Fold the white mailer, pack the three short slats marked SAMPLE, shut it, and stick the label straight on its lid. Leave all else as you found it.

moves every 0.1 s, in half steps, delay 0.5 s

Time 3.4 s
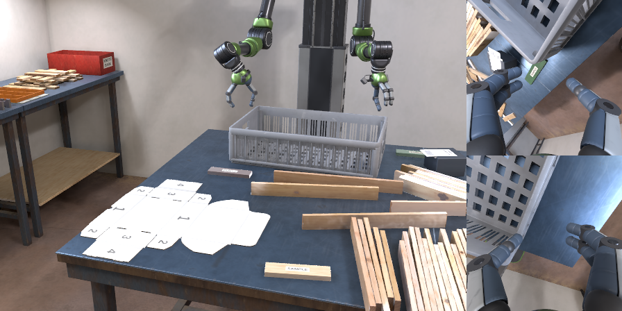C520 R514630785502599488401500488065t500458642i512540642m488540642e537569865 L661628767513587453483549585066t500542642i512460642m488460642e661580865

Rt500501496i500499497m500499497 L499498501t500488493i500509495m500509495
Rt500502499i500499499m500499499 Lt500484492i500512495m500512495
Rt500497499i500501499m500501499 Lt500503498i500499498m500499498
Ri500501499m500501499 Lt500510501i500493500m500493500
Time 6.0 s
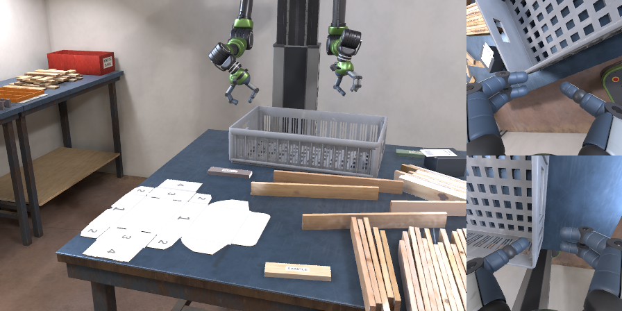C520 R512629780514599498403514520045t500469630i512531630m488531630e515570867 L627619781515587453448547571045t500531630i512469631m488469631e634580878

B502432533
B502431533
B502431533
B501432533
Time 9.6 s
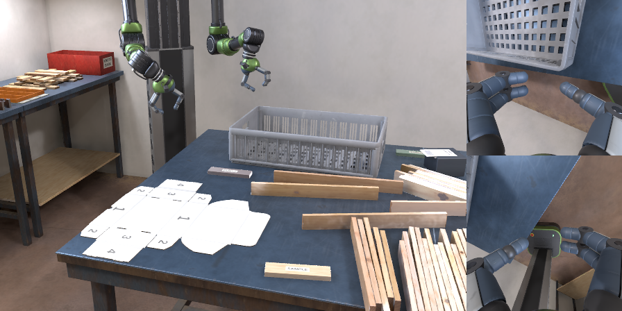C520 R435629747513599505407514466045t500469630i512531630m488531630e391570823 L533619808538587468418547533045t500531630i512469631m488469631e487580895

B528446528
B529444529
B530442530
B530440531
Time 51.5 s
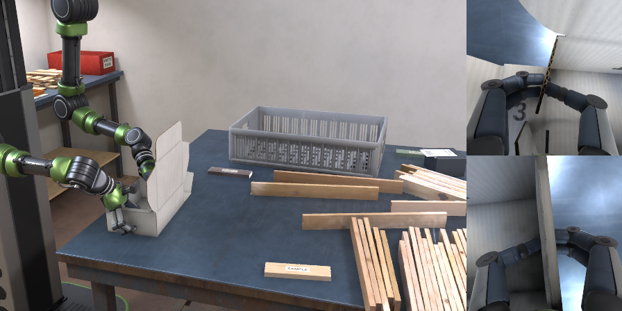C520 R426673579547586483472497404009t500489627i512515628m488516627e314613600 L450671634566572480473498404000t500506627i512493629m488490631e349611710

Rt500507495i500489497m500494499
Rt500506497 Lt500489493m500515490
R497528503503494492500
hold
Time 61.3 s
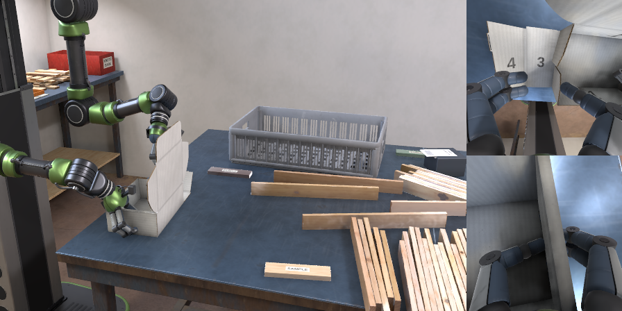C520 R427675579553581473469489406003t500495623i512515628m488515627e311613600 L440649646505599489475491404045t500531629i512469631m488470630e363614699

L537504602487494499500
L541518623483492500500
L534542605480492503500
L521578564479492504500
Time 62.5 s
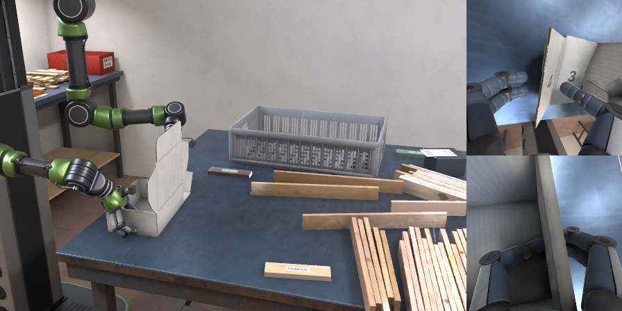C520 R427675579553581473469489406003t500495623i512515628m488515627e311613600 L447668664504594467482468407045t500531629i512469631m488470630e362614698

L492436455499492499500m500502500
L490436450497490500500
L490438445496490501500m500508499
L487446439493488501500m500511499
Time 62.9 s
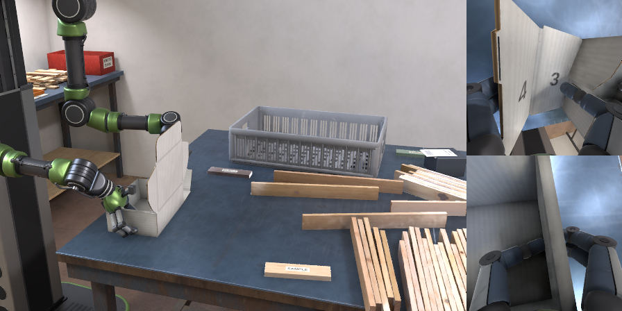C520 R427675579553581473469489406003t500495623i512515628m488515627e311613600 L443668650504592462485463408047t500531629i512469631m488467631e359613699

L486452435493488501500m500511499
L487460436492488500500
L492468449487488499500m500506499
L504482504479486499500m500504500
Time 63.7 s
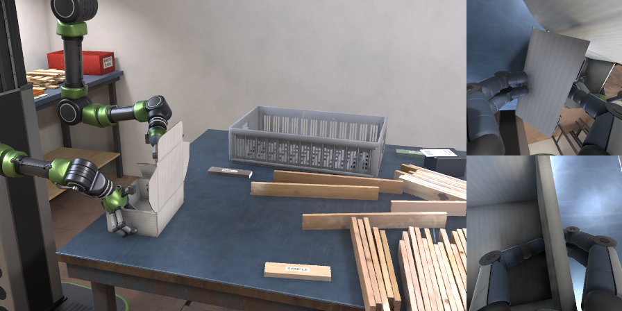C520 R427675579553581473469489406003t500495623i512515628m488515627e311613600 L440649632510590458497458409045t500532629i512469631m488471630e355613702

L535528634446464483500m500496500
L524528592465472487500
hold
L506506511496496499500
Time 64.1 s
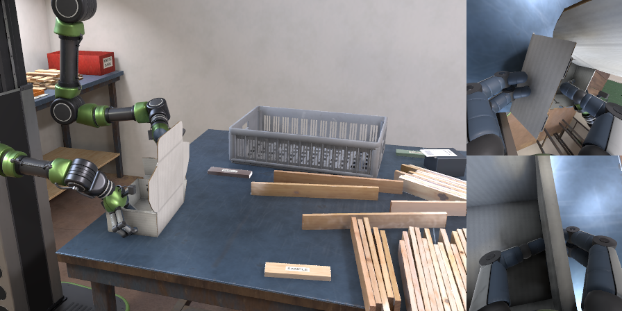C520 R427675579553581473469489406003t500495623i512515628m488515627e311613600 L444647644516580442506440420044t500532629i512469631m488474630e349612701

L501502501
L500500500500500500500
hold
L500506494
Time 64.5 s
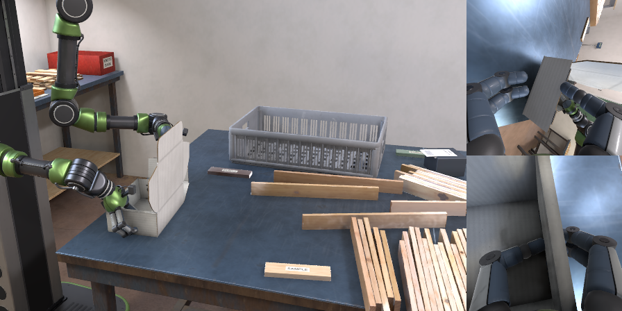C520 R427675579553581473469489406003t500495623i512515628m488515627e311613600 L449650665534558426513419443045t500532629i512469631m488470630e348612693

L494538480
L486568463500498500500
L480566443500500500500
L479538431501504501500
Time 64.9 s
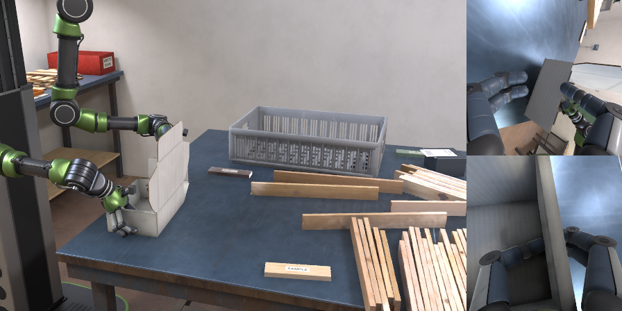C520 R427675579553581473469489406003t500495623i512515628m488515627e311613600 L450651666535557426513418444045t500532629i512469631m488470630e348612692

L479504422503508500500
L477482418504512501500
L479474417507514501500
L480476418508516503500t500501501
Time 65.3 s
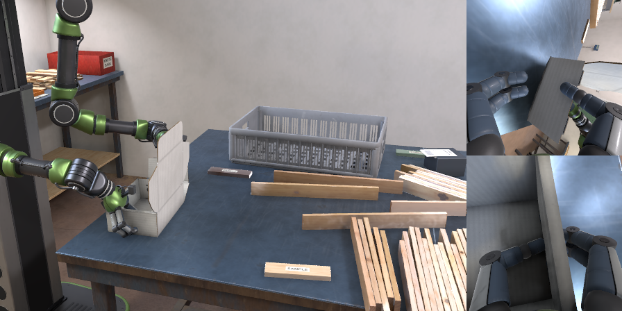C520 R427675579553581473469489406003t500495623i512515628m488515627e311613600 L448658662536557426513418444045t500532629i512469631m488470630e348612693

L479488422513518504500
L483498429516518504500
L489504452513514504500
hold
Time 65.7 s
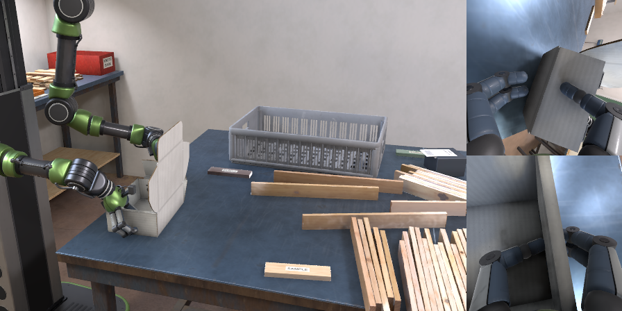C520 R427675579553581473469489406003t500495623i512515628m488515627e311613600 L444659648531558425511419442045t500532629i512469631m488470630e344611697

Lm500499501
L500502497500500500500
hold
L499502496503502500500t500497500i500504500
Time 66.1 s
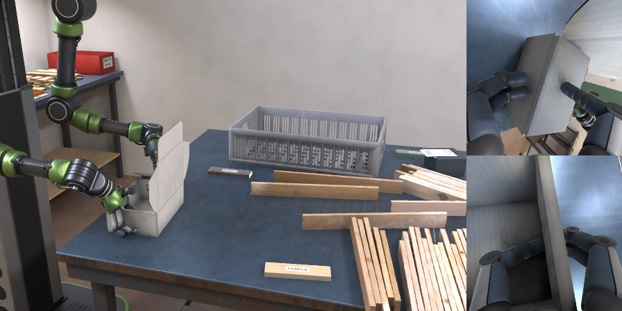C520 R427675579553581473469489406003t500495623i512515628m488515627e311613600 L440657635522565427506425434046t500532630i512469631m488470630e345611701

L497508492521512501500t500490500i500510500
L496514487541522504500t500497499i500502499m500503500
L497518489557528503500
L497520492565530500500t500498498i500502499m500508499
L499520496566528493500t500496499
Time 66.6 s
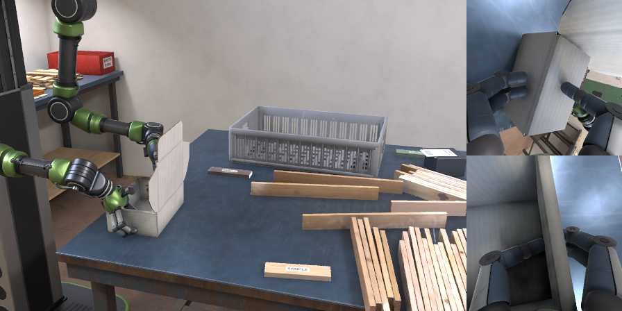C520 R427675579553581473469489406003t500495623i512515628m488515627e311613600 L440657634520567428505426433046t500532630i512469631m488469630e346612702

L500524500566526485500
L501532501561520476500m500502500
L501542501554516469500t500498500i500502500m500502500
L503548500541508462500t500498500m500502500
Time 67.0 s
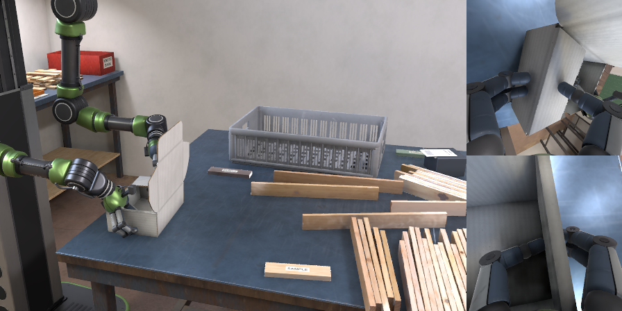C520 R427675579553581473469489406003t500495623i512515628m488515627e311613600 L439659632511583445496445417040t500529629i512473630m488470630e351612702

L503548497528500460500i500502500
L503534497514498472500t500498500m500502500
Lt500498500i500502500
hold
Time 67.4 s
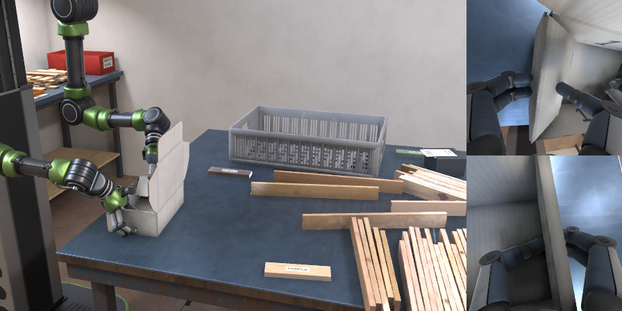C520 R427675579553581473469489406003t500495623i512515628m488515627e311613600 L439665633515597479479482404032t500525628i512476630m488476629e358613702

Lm500501500
R501502499500500500500 L501500499t500498500m500502500
Lt500497500i500503500m500503500
Lt500496499i500503499
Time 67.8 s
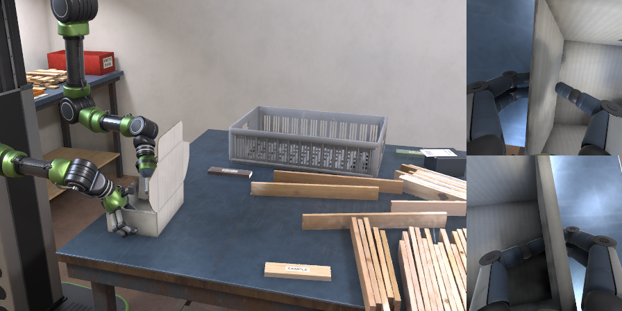C520 R427675579553581473469489406003t500495623i512515628m488515627e311613600 L440671633535594494476503403028t500523628i512478630m488478629e357613705

Rt500506497i500489496 Lt500496499i500504499m500504499
Lt500495498i500505498m500505498
Li500506498
R500512500t500505498i500490496 L500504503t500495498m500505498
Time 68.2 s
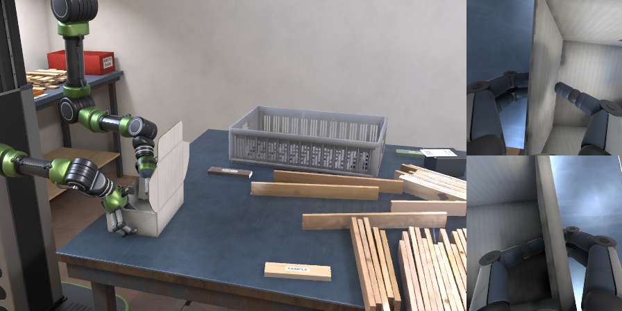C520 R427675579552581473468489406004t500494624i512515629m488515628e311613600 L440671633535593494476503403027t500522628i512479630m488478630e357613706

R500522500500498497500 L500504506501500499500t500496499i500504499m500504499
R500526500t500504499i500491497m500496499 Lt500497500m500503500
L499504504t500498500i500502500m500502500
R499524501499500499500 Li500501500m500501500
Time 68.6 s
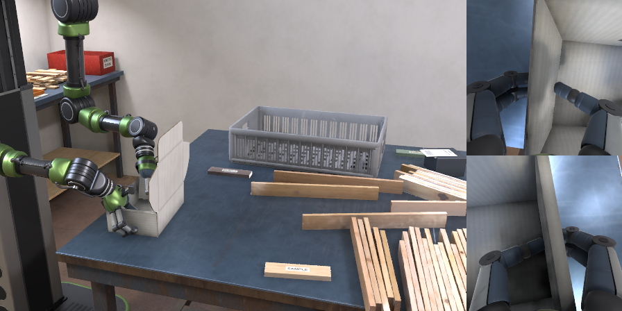C520 R427675579552581473468489406004t500494624i512514629m488515628e311613600 L440671633535594494476503403025t500521628i512479630m488479630e357613706

hold
Lt500498500i500499500m500499500
hold
L500508503499500496500t500494498i500503499m500503499
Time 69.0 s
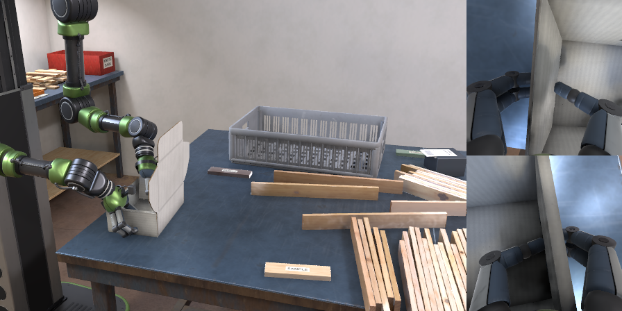C520 R427675579553581473468490406003t500494624i512514629m488515628e311613600 L440671633536593495476503403024t500522628i512481630m488481630e356613706

L501512507496500487500t500488494i500508497m500508497
L501516510494500483500t500488493i500509496m500508496
L503514514496500482500t500488494i500509497m500509497
L503512511497500486500t500488494
L500508508t500488494i500506499
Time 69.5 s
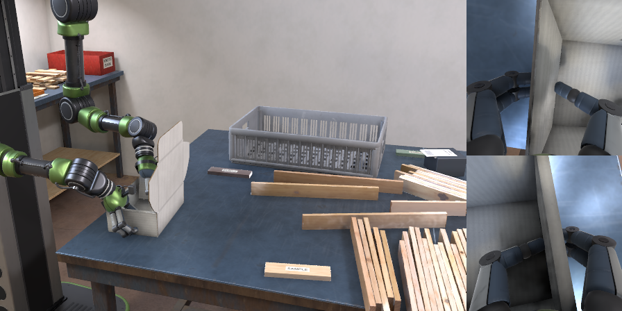C520 R427675579553581473468489406004t500494624i512514629m488515628e311613600 L440671633536593495476503403025t500522629i512480630m488480630e356613706

L500506506t500487494i500506499m500505500
Lt500487493i500506499m500505500
Lt500487493m500506500
Lt500486492i500507498m500506499
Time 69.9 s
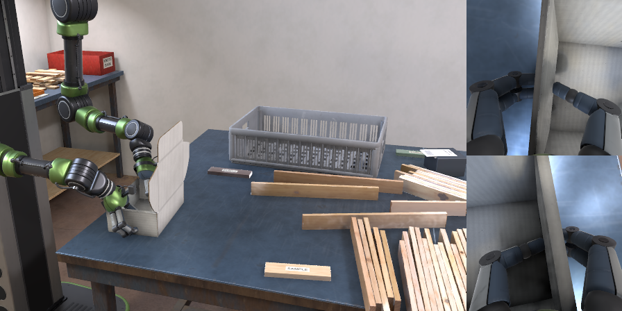C520 R427675579553581473468489406004t500494624i512514629m488515628e311613600 L440673634544590492477503403016t500518627i512485628m488485627e353612708

L500504503499500499500m500506499
L500506503499500496500i500507498m500507498
L500506503497500494500
hold
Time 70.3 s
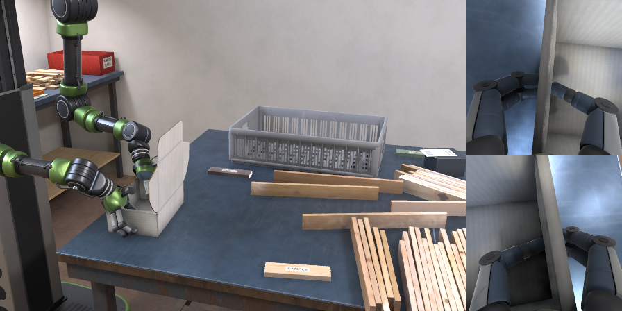C520 R427675579553581473468489406004t500494624i512514629m488515628e311613600 L440673635547588492477503403011t500516627i512488627m488488627e352612710

hold
hold
L500504503
hold
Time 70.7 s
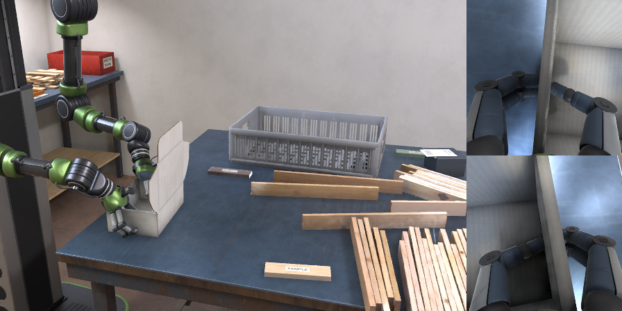C520 R427675579553581473468489406004t500494624i512514629m488515628e311613600 L441673635548587492477503403009t500515627i512489628m488489627e351612710

L499512501499500493500
L499522501494500486500
L499530501494500483500t500486491i500507498m500507499
R500524500 L500536503496500484500t500488493i500508497m500508497
L499538504t500490494
Lt500493496m500507498
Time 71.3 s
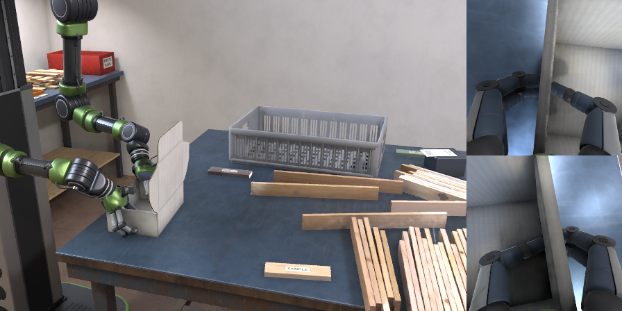C520 R427675579553581473468489406004t500494624i512514629m488515628e311613600 L441673635549587491477503403009t500515627i512489628m488489627e351612710

Lt500493496i500506498m500506498
Lt500494496
Lt500494497i500505499m500505499
Lt500495497
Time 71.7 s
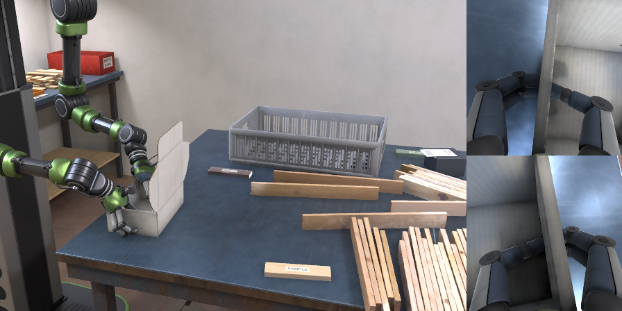C520 R427675579553581473468489406004t500494624i512514629m488515628e311613600 L441673635554584491479503402004t500510625i512489628m488489628e350611712

hold
L499538501494506486500m500504499
L499540501i500504499
hold
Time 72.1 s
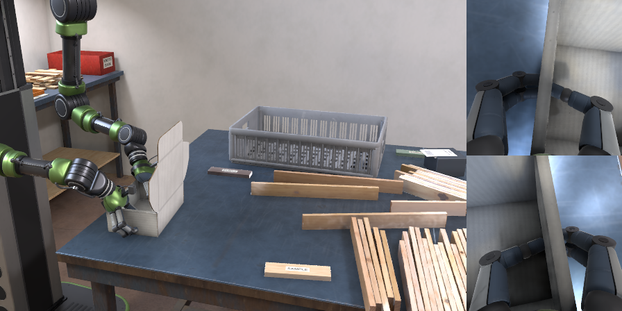C520 R427675579553581473468489406004t500494624i512514629m488515628e311613600 L441673635554584492480504402004t500511626i512489628m488489627e350611712

hold
L497540503
hold
hold
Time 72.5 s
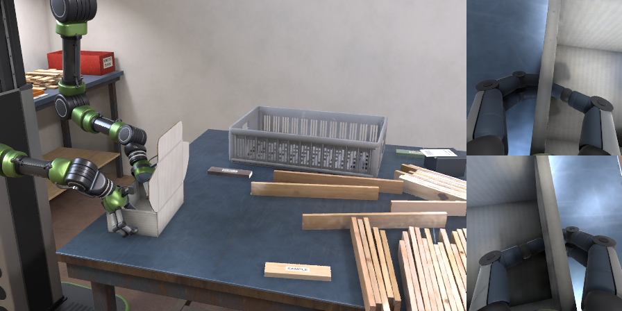C520 R427675579553581473468489406004t500494624i512514629m488515628e311613600 L441674635554584492480504402004t500511626i512489628m488489627e350611712

Lt500494497i500506499m500505499
hold
hold
R500514500t500503499i500492498 L500520500496504493500t500495497i500504499
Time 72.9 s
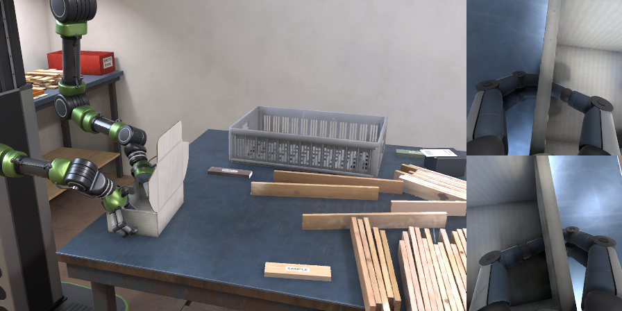C520 R427675579553581473468489406004t500494624i512514629m488515628e311613600 L441674635554584493480504402004t500511626i512489628m488489627e351611711

R501504499500500500500t500501500i500497500m500499500 L500504500499502499500t500498499i500502500m500502500
R501498499t500499500i500501500m500501500 L501498499499502499500t500501500i500499500m500499500
R501490499503500500500t500498500i500502500m500502500 L500490500t500502500i500498500m500498500
R496466493513494507500t500497500i500503500m500503500 L496470501497504503500t500503500i500497500m500497500
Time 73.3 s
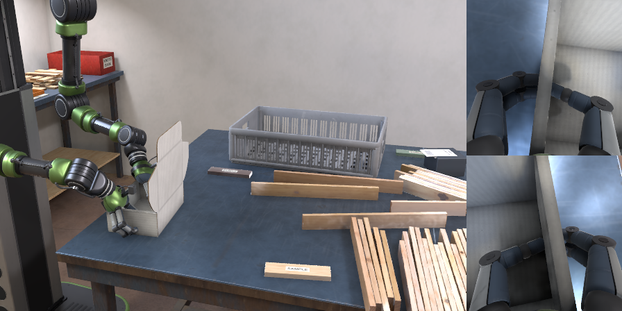C520 R427675579553581473468489406004t500494624i512514629m488515628e311613600 L441674635554584493480504402004t500511626i512490628m488489627e351611712

R487436487523490517500t500496500i500504500m500504500 L490444501497504511500t500503500i500496500m500496500
R476412490521490524500t500485502i500509500m500510501 L482420507500504520500t500511501i500489501m500490501
R469402494516494527500t500482504i500507501m500508502 L476406513503502523500t500513502i500489502m500490502
R463400491508498525500t500482504m500504502 L472402523504502524500t500512502m500491502
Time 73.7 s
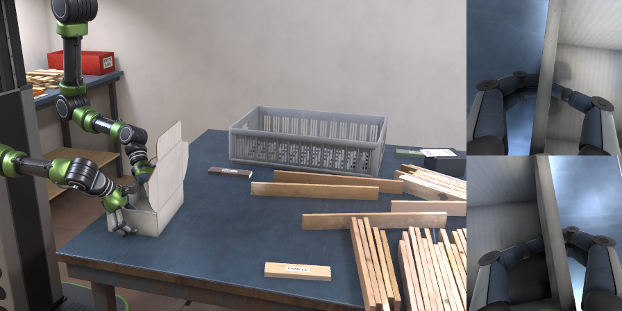C520 R427675579552581473468489406005t500493624i512515630m488516628e311613600 L441674635552585494480505402006t500512627i512489628m488489628e351612711

R462406484506500525500t500493503 L475408531506500523500t500504501i500495501
R472436486t500500501 L482436527
R483468491i500501500 Lt500498500
R493492499 L496492504503500503500
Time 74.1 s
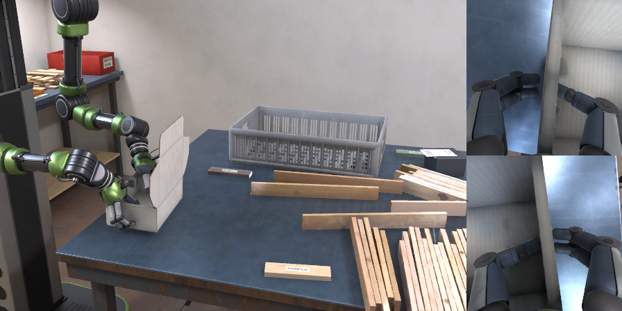C520 R425664578544588485474497404022t500483626i512521630m488522629e315614600 L439664636545589492478503403021t500520628i512482629m488482629e350612711

hold
hold
hold
hold
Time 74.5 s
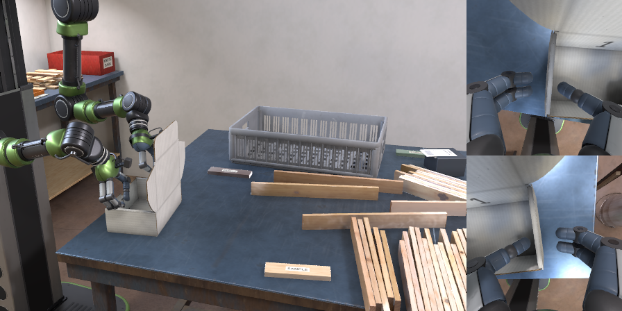C520 R419650576534593488474497403035t500472629i512524630m488525630e318614599 L435650640535593494477503403034t500527629i512476630m488476630e350612709

hold
L496500501
R497500503 L494500503
hold
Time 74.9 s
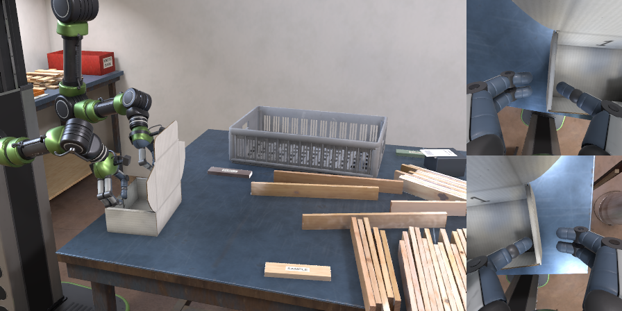C520 R419649575532594488474497403034t500474629i512525630m488525630e319614598 L435649640534594495477504403034t500526629i512475630m488476630e351612709

hold
L499500501
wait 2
Lt500502503i500498503m500497503
Lt500513511i500488511m500487511
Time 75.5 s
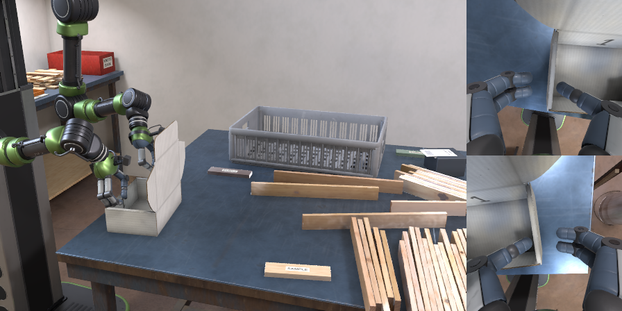C520 R419649575532594488474497403034t500474629i512525630m488525630e318614598 L434649641534594495477504403034t500526629i512475630m488476630e350612709

Lt500530517i500470517m500470517
Lt500541514i500462514m500463514
Lt500535506i500467506m500468506
hold
Lt500509498i500489498m500488498
Li500494499m500493499
hold
